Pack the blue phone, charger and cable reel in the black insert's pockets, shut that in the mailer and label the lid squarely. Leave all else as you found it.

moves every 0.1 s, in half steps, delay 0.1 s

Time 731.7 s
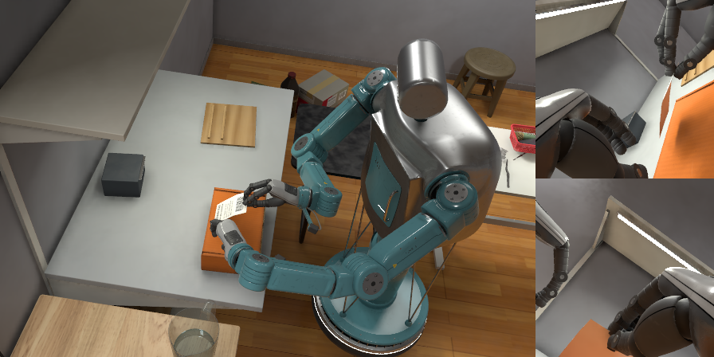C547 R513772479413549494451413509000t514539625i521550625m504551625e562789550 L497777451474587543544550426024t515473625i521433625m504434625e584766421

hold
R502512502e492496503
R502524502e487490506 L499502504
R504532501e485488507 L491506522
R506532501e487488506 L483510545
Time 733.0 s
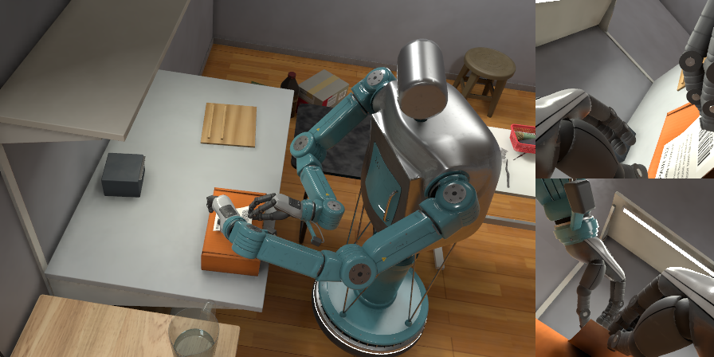C547 R518786479413549494451413509000t514539625i521550625m504551625e561789552 L493786478475587543544550426024t515473625i521433625m504434625e582774432

R506514499 L509524529
L504522512
L500524500
R500500500 L500520498
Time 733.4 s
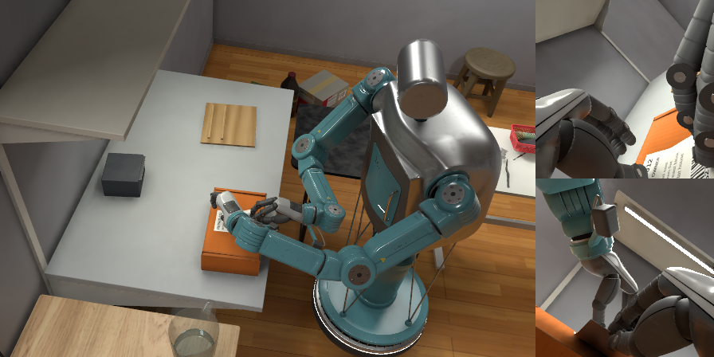C547 R519790479413549494451413509000t514539625i521550625m504551625e563791552 L495791485475587543544550426024t515473625i521433625m504434625e583778435

L500514500
hold
Lt499504501
Lt499506501
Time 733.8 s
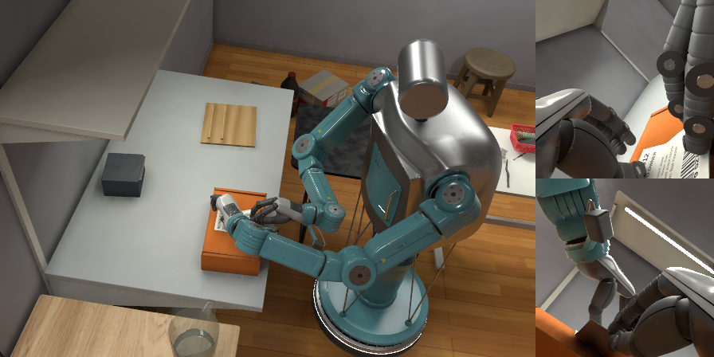C547 R519790479413549494451413509000t514539625i521550625m504551625e563791552 L495792484474586543544550426020t516469624i521433625m504434625e584779435

hold
Rt500504499i500498499m500498499 Lt499507501
Rt499500500i500499500m500499500 L498512502t499508501
Rt500499500i500501500m500501500 Lt499508502
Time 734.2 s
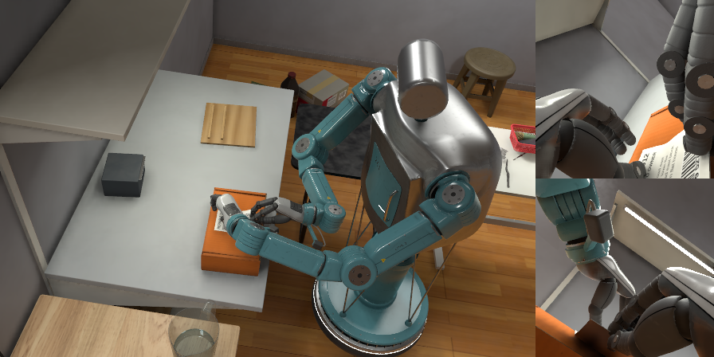C547 R519790479413549494451413509000t514538625i521550625m504551625e563791552 L495792484474586543544550426021t516469623i521433625m504434625e584779435

Rt500498500i500502500m500502500 Lt499509502
Rt500498500i500505501m500503500
Rt500498500i500503500m500504500 L500514500t499510502
Rt501494499i500513500m500508500
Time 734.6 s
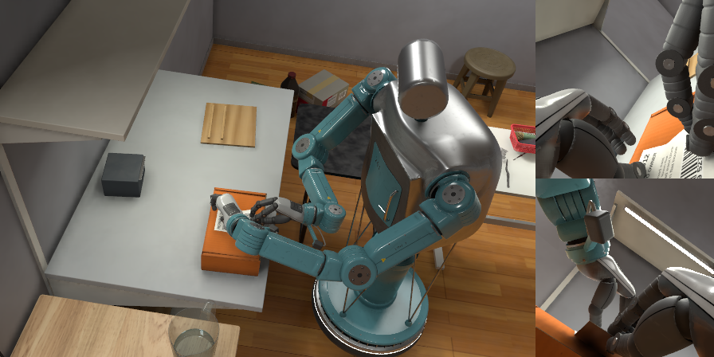C547 R519790479413549494451413509000t514536625i521549625m504553625e563791552 L495792485474586543544550426021t516470624i521433625m504434625e584778435

Ri500512501 Lt498511502
Rt501495498i500508499
Rt501498499i500504500 Lt498512502
Rt501499499m500501500
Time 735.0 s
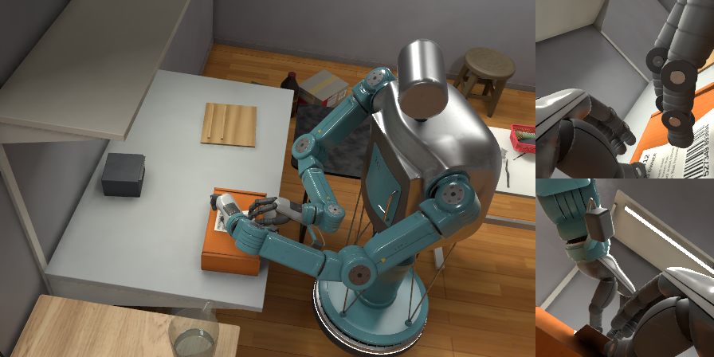C547 R519790479413549495451413509015t514530624i521560626m504560625e563791552 L495792485474586543544550426021t515470624i521433625m504434625e584779435

Rt502500499 Lt498513502
Rt502501500
Lt498513502
Rt501502500 Lt498514502
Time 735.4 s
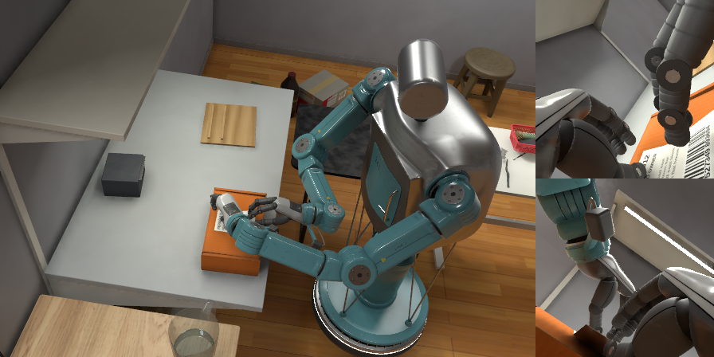C547 R519790479413549495451413509017t515529624i521561626m504561625e563791552 L495792485474586543544550426022t515471624i521433625m504434625e584779435

Rt501502500
Lt498514502
Rt501502500 Lt498515502
R508496499
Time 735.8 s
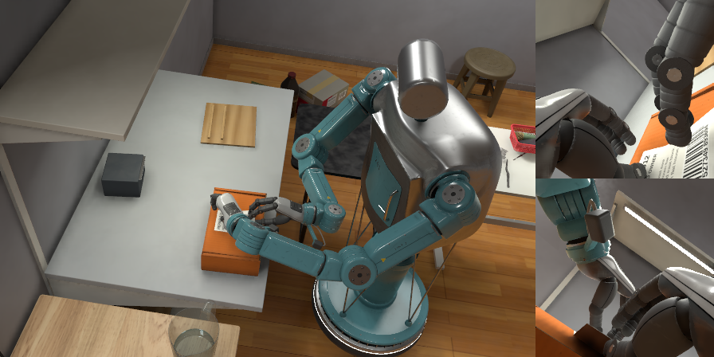C547 R519790479413549494451413509015t515531624i521561626m504561625e563791552 L495792485474586543544550426022t515471624i521433625m504434625e584779435

R518492497t501501501
R528494497t500501501 Lt499515502
R530500497e507500491 Lt499516502
R522500498t499500500e503500491
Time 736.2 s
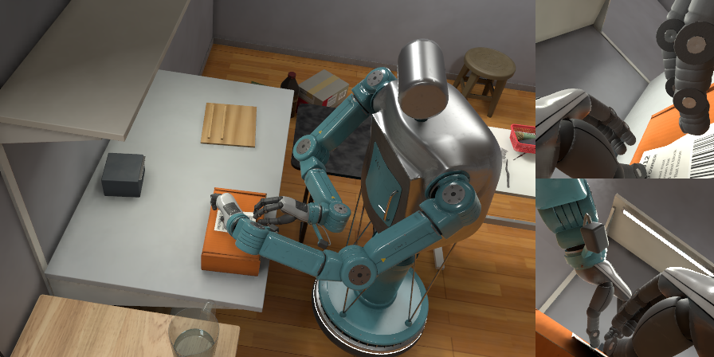C547 R524788479413549494451413509014t516532625i521561626m504561625e564791552 L495792485474586543544551426022t515471624i521433625m504434625e584779435

R508500499
Lt499516502
Lt499517502
hold
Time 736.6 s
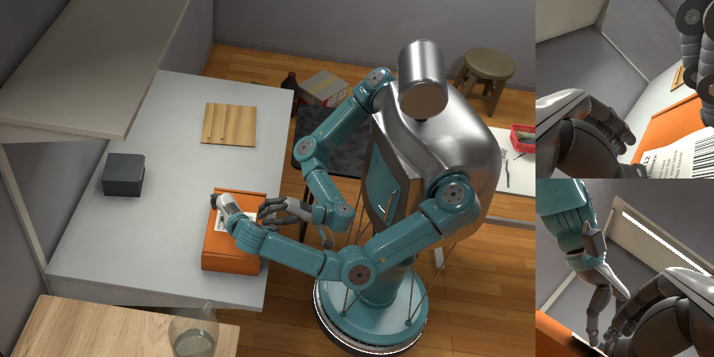C547 R526788479413549494451413509014t515532625i521561626m504561625e564791551 L495792485474586543544551426023t515472624i521433625m504434625e584779435

hold
hold
R498502498 Lt499517501
hold
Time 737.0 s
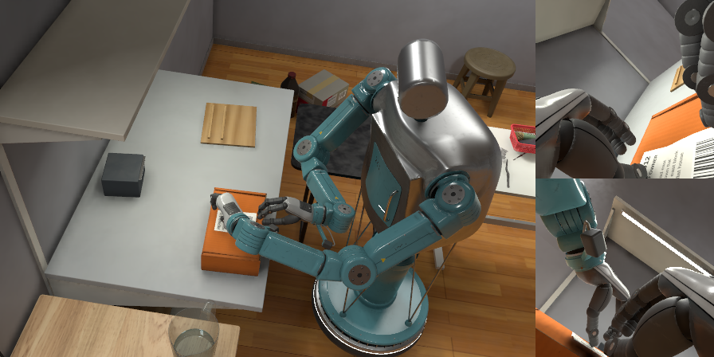C547 R526788479413549494451413509014t515532625i521561626m504561625e564791551 L495792485474586543544551426023t515472625i521433625m504434625e584779435

R498502498
Lt499518501
hold
hold
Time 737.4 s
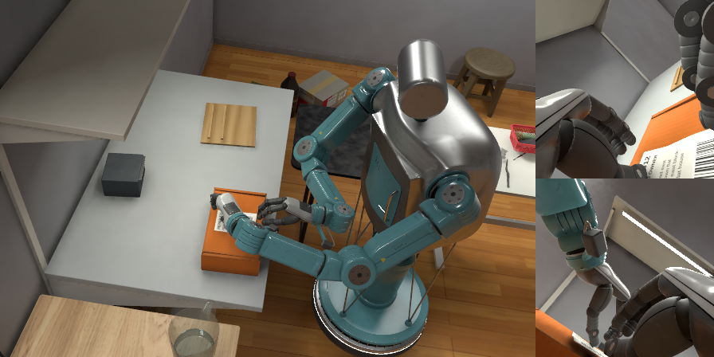C547 R526788478413549494451413509014t515532625i521561626m504561625e564791551 L495792485474586543544551426023t515472624i521433625m504434625e584779435

R518500497502498498500
R534502497503494495500e516514501 Lt499518502
R534506498507486491500e519524517
R522512500508478487500e516528534 Lt499517502
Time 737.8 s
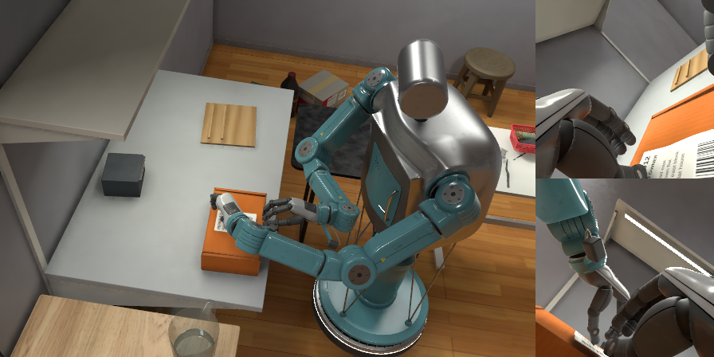C547 R530789478414551492449414506014t515532625i521561626m504561625e565792551 L495792485474586544544551426024t515473624i521433625m504434625e584779435

R514516502510474484500e513526542
R512516502512474484500e503518542
R512514502512472484500 Le503500493
R510516500510474484500
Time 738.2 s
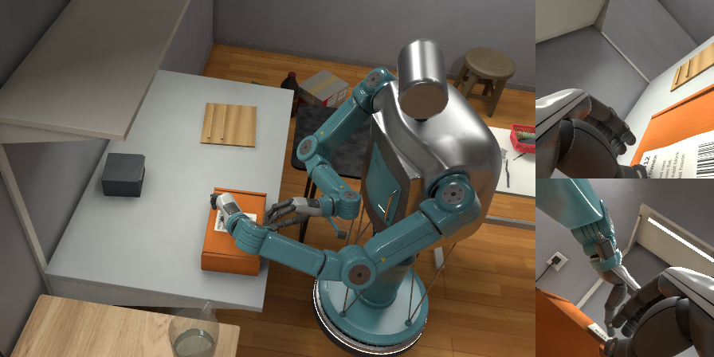C547 R534792478423561482440421489014t515532625i521561626m504561625e568797558 L495792485474586544544551426024t515473624i521433625m504434625e584779435

R506528499508480489500
R502542500505486493500
R494546501503492495500 L499514496t499516502
R488542500 L499512496
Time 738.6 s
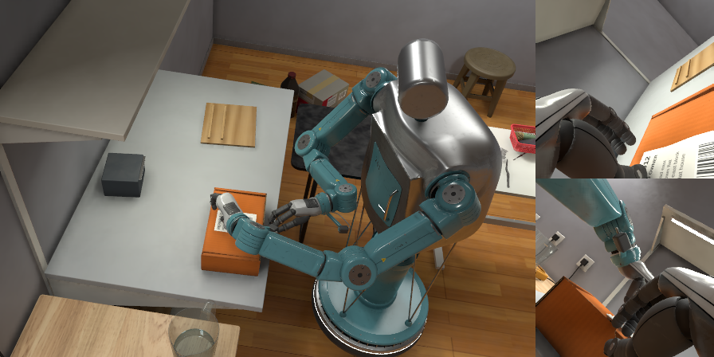C547 R536799478430567475437426477014t515532625i521561626m504561625e567798565 L495792485474586544544551426024t515473624i521433625m504434625e584778434

R484528501
R484516501 L503512495t499515502
L510512496
L519514495
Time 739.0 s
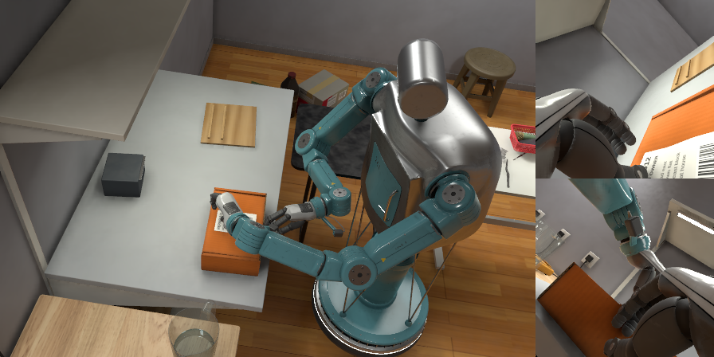C547 R533804478431568475436427477014t515532625i521561626m504561625e567799568 L495791485474586543544551426025t515474624i521433625m504434625e584778434

L534514495t500514502
L548514494t501513502
L558516493t502513502
L562516494t504512501
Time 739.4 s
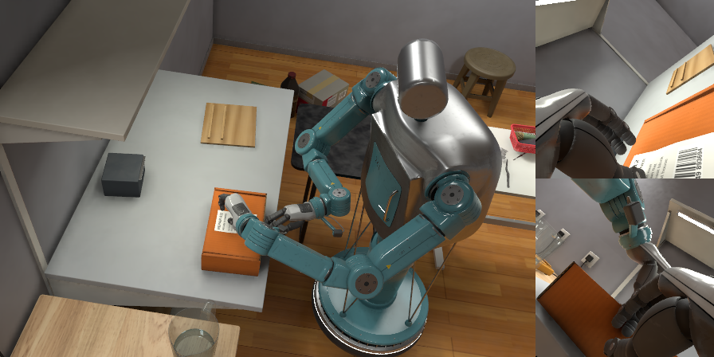C547 R533804478431568475436427477014t515532625i521561626m504561625e567799568 L502791484473586543544551426025t511474625i521433625m504434625e588782430

L560516494t505513501
Rm499501501 L556514497t506513501
L548514496t506512501
L538512498t505511501
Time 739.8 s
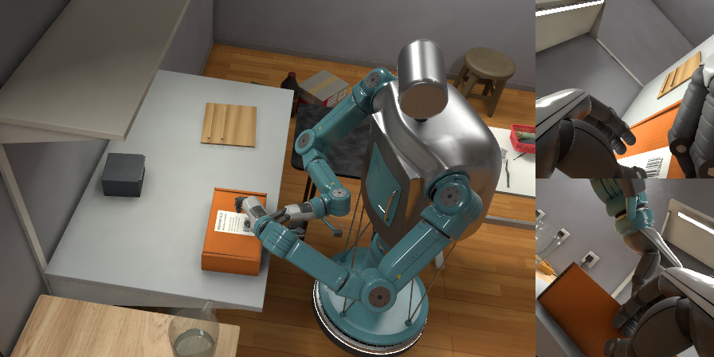C547 R533804478431568475436427477014t515532625i521561626m504561625e567799568 L514792483473586543544551426026t513475625i521433625m504434625e597787425

L517498495t505510501
Rm500502501 L499484494
L493484495t502507500
Lt499496499
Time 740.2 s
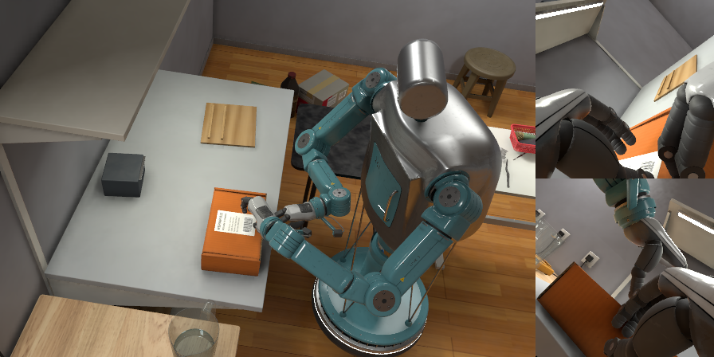C547 R533804478431568475436427477014t515532625i521561626m504561625e567799568 L516790482474587543544550426034t519483626i521433625m504434625e600788422

Rm500502500 Lt497491499
Lt497490499
hold
L477498496
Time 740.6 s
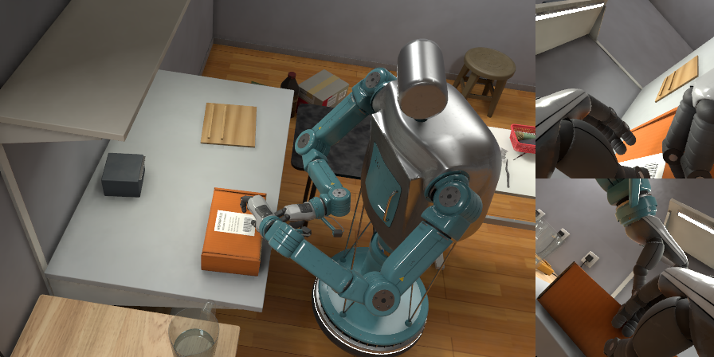C547 R533804478431568475436427477014t515532625i521561626m504561625e567799568 L516789482474587543544550426026t516475625i521433625m504434625e599787422

L437492488
Rm501502501 L406492483
L397498480
L412506484
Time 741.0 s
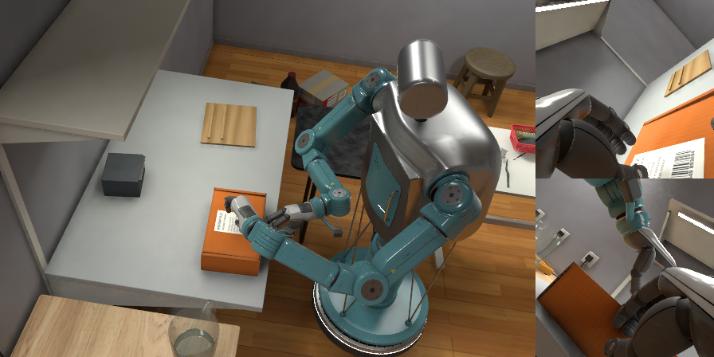C547 R533804478431568475436427477014t515532625i521561626m504562625e567799568 L503788480475586544544550426024t515473624i521433625m504434625e591782426

L437510488
L464516492
L487522496
Rm499501501 L506522499
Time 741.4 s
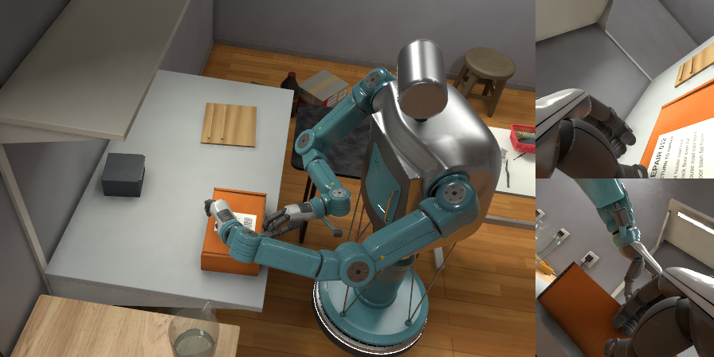C547 R533804478431568475436427477014t515532625i521561626m505562625e567799568 L491791477475586544544550426024t515473624i521433625m504434625e581773434

L520514499
Rm499501500 L534510497
L548508496t501504501
L558508495t501505501
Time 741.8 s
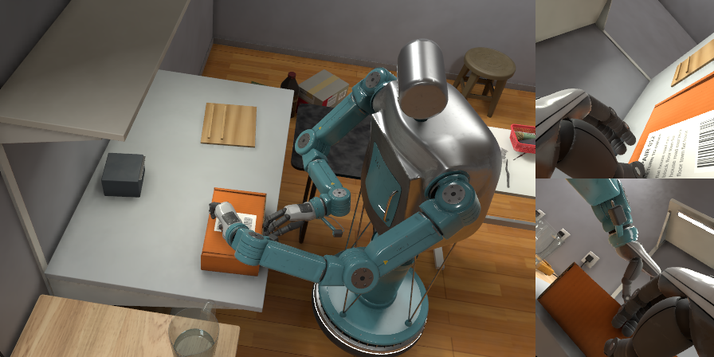C547 R533804478431568475436427477014t515532625i521561626m504562625e567799568 L496792477474586543544550426020t515469623i521433625m504434625e584777432

L562508496t501506501
R498500500 L562506496t501507501
L562506496t501508502
L558506497t501508502
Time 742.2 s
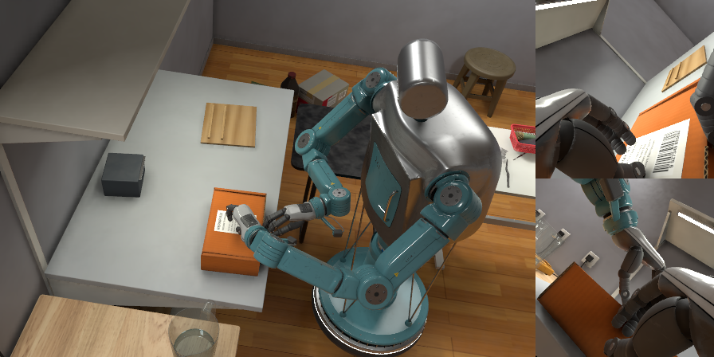C547 R533804478431568475436427477014t515532625i521561626m504561625e567799568 L508792476474586543544550426021t515470623i521433625m504434625e594785425

Rm500501501 L550506496t501508502e540516471
L533498501t501508502
L510484509t502508501
L476476524
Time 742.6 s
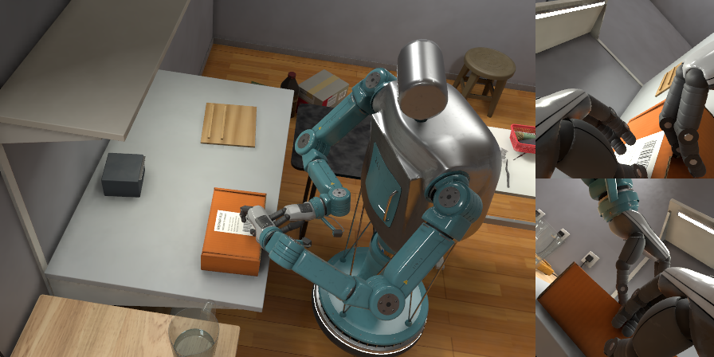C547 R533804478431568475436427477014t515532625i521561626m504561625e567799568 L517792476474587543544550426025t515474625i521433625m504434625e601788420

L436478545t500500499
L412488559t499496499
L403496562t499495499
Rm501502501 L416504554
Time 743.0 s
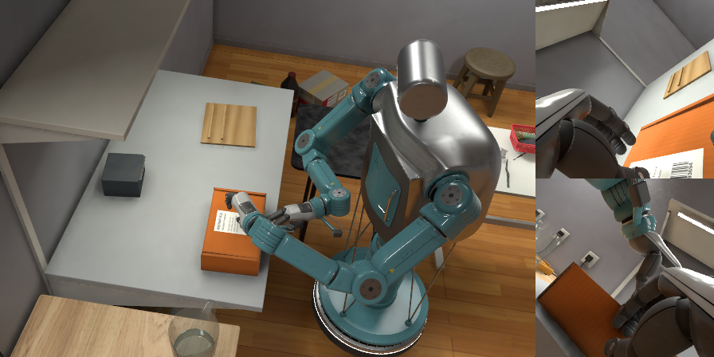C547 R533804478431568475436427477014t515532625i521561626m504561625e567799568 L503788485475587543544550425027t516476624i521433625m504434625e591783427

L440510540
L467518522t500499500
L489524508
L506522501
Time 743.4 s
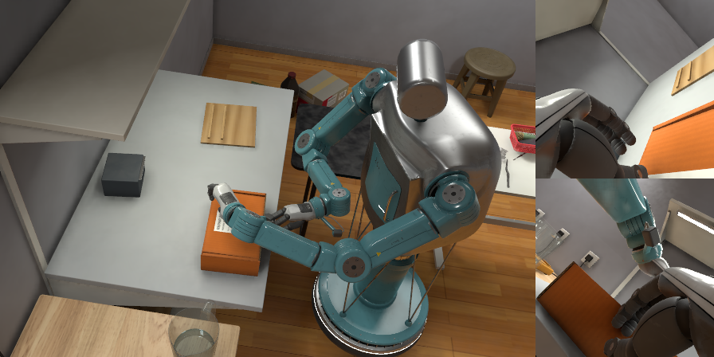C547 R533804478431568475436427477014t515532625i521561626m505561626e567799568 L492791492475587543544550425024t515473624i521433625m504434625e580776439

Rm499502500 L520512497
L534510497
L548508496t501504501
L558506495t501506502
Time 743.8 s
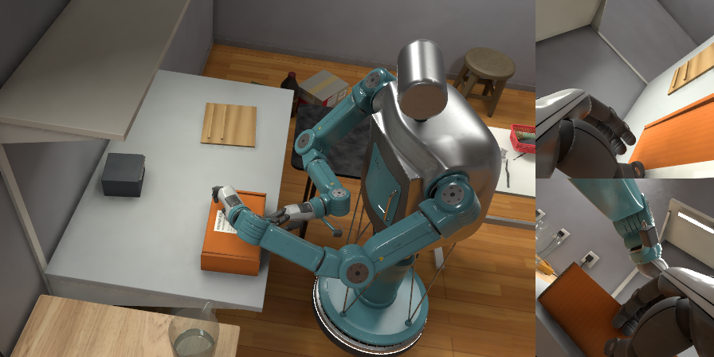C547 R533804478431568475436427477014t515532625i521561626m504562625e567799568 L497792492474586543544550426020t515469623i521433625m504434625e584780437

L562506496
L564506496t501507502
L564508494t501507502
Rm500501501 L558508495t501508501
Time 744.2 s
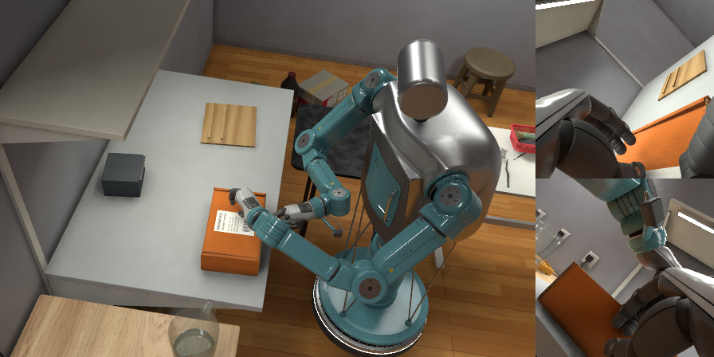C547 R533804478431568475436427477014t515532625i521561626m504562625e567799568 L509792491474586543544550426021t515470624i521433625m504434625e592787430

L548508496t501508501
L534500497t501509501
Rm500501500 L519484495
R504500499 L507468493t501508501
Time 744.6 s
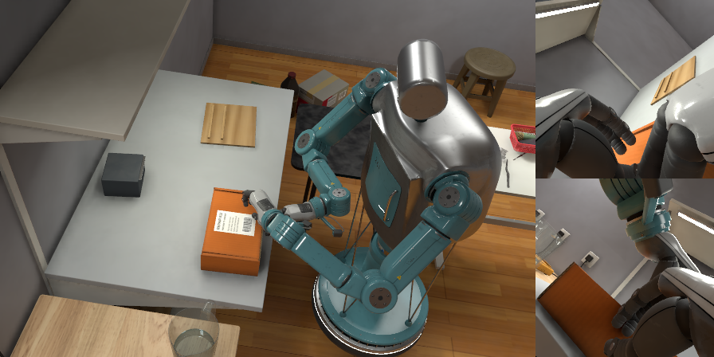C547 R533804478431568475436427477014t515532625i521561626m504562626e567799568 L518792490474587543544550426025t515474624i521433625m504434625e599790426

R510500498 L499454484t500501500
R514500498e501498496 L497460482t500496500
Rm500499500 L500478490t499495499
hold
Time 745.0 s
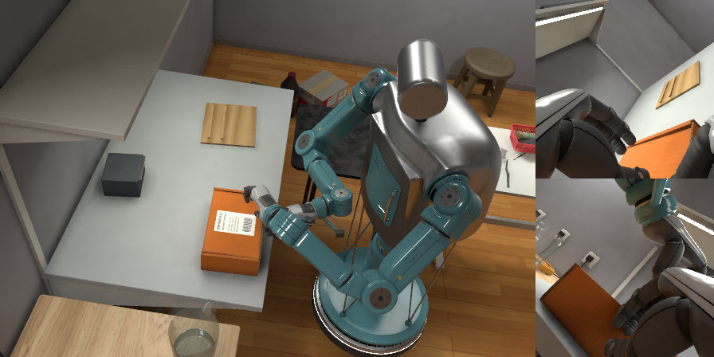C547 R535804478431568475436427477015t515532625i521561626m504562625e567799567 L518784487474587543544550426027t516476625i521433625m504434625e598787423

R500502500 Lt500498500
Lt500499500
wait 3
R502498500
hold
hold
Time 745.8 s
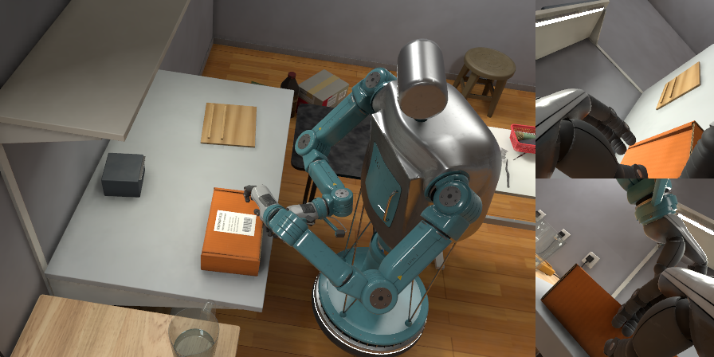C547 R535804478431568475436427477014t515532625i521561626m504561625e567799567 L518784487475587543544550426024t515473624i521433625m504434625e597787423

hold
R503484518499502504500t500495500i500505500m500505500 L496496476500498500500t500506500i500494500m500494500
R506468536495504509500t500490500i500511500m500511500 L494490448500494500500t500510500i500490500m500489500
R507452554494508513500t500486500i500515500m500514500 L491484422500492500500
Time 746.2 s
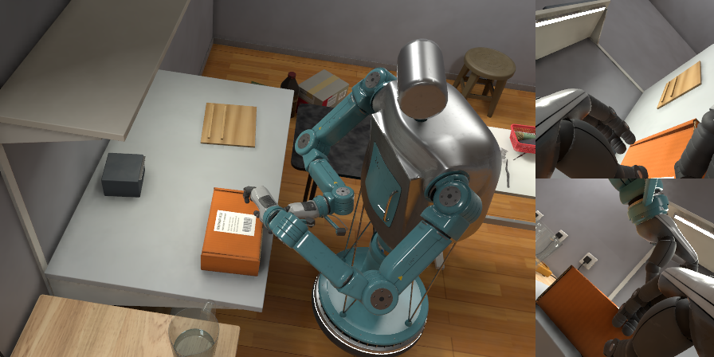C547 R535801480429566475437425478019t515530625i521563626m504564625e567799568 L518783484474587543545550426030t515476624i521430625m504431625e598786423

R506444564495510517500e488494536 L489482409500490500500
R500446577496510515500e484490549 L488482401500490500500
R489456585498510511500m500502500e485488559 L490482398500490500500t500501500
R478466591499512506500e489486569 L490480398500490498500
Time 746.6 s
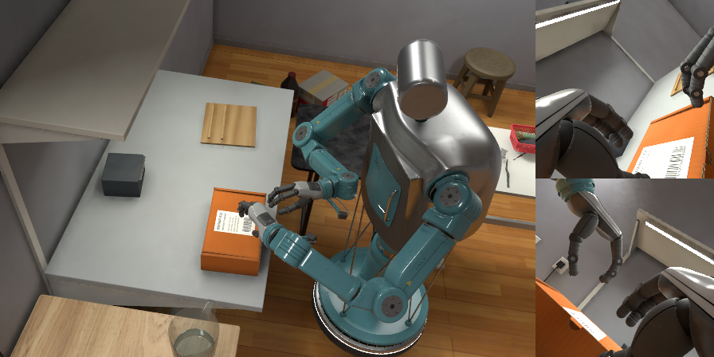C547 R536790494422558477444419484044t515518625i521577626m504576625e565798576 L516780465471586541550550429044t515483624i521424625m504423625e601783416

R473474594500512502500t500499500e492482576 L488480399498490498500
R471480594500512500500e495478580 L489482407498490500500
R470482592500512500500e499474581 L490484416500492500500
R473484585500510500500e502472577 L494488438500494500500
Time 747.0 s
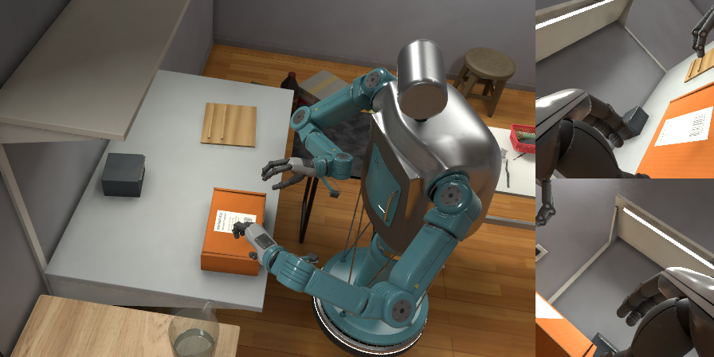C547 R530785514420557483444418489045t515517625i521577626m504577625e563794592 L513776445469587539555550433045t515483624i521424625m504423625e603778409

R476484575500510502500e503472568 L495492458500494500500
R483488556 L497496480
R488492536500504500500
R495498517
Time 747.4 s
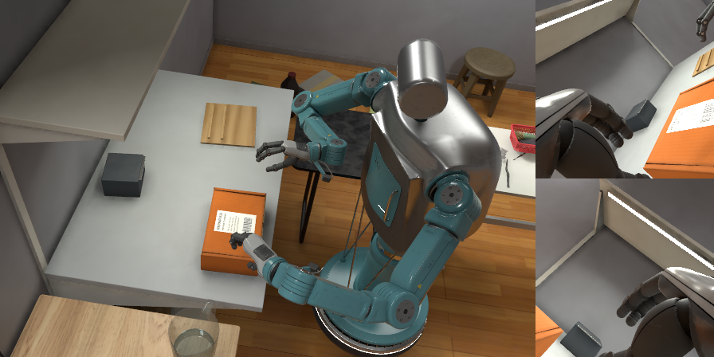C547 R526782528419557488444418492045t515517625i521577626m504577625e564789606 L512774437467586538557550435045t515483624i521424625m504423625e603775407

R499500504500502500500
R500500500
hold
hold
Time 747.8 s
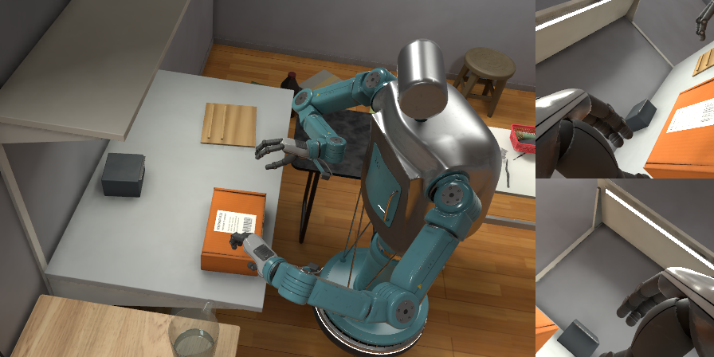C547 R525782529419557488444418492045t515517625i521577626m504577625e564788608 L512774437467587538557550435045t515483624i521424625m504423625e603775407

hold
hold
hold
hold
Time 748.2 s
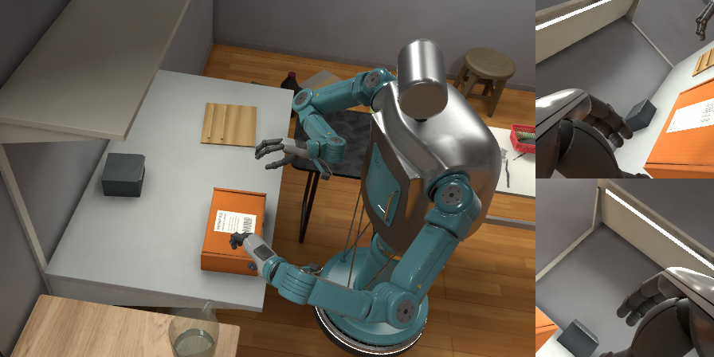C547 R525782529419557488444418492045t515517625i521577626m504577625e564788608 L512774437467587538557550435045t515483624i521424625m504423625e603775407

hold
hold
hold
hold
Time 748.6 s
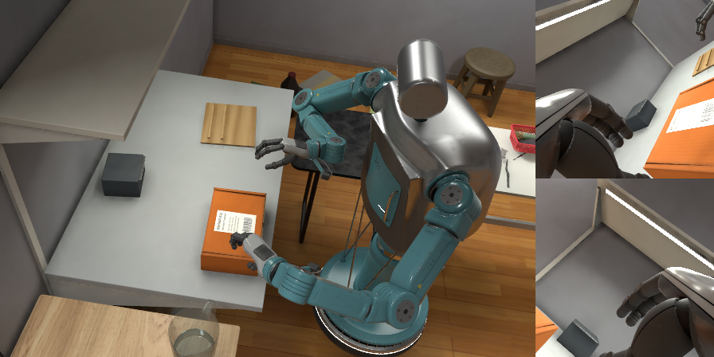C547 R525782529419557488444418492045t515517625i521577626m504577625e564788608 L512774437467587538557550435045t515483624i521424625m504423625e603775407

done
